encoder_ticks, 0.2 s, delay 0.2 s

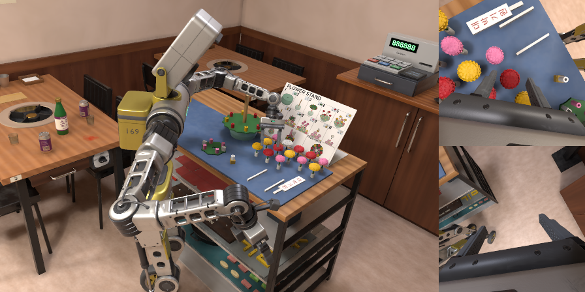R joints -36 72 55 105 92 -88 153, 363 -486 219, 37 21 -91, 49 -87 0, 110. L joints 76 60 -86 84 108 -72 -71, 480 282 111, 0 -42 -91, -100 -1 0, 62. Torso joints 478. Base. Camera 221 -1285 1000, 1 86 -51, 100 3 7
1640,2866,2668,3243,3090,1048,3788,110,2916,2729,1073,3005,3274,1224,1245,62,478,0,0,2048

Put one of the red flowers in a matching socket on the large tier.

1640,2866,2668,3243,3090,1048,3788,110,2909,2728,1073,3002,3274,1229,1238,62,478,0,0,2048
